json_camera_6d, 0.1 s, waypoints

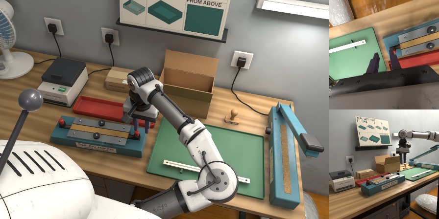R -80 66 986, -5 68 73, -97 -22 14, 29. Base. Camera 945, 5 -67 -74
{"arm": {"position": [-0.080, 0.066, 0.986], "rotation": [-0.257, 0.699, -0.667, -0.965, -0.219, 0.141], "gripper": 0.029}, "base": [0.000, 0.000, 0.000]}

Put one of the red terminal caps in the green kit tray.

{"arm": {"position": [-0.098, 0.076, 1.029], "rotation": [-0.256, 0.707, -0.659, -0.965, -0.221, 0.138], "gripper": 0.029}, "base": [0.000, 0.000, 0.000]}
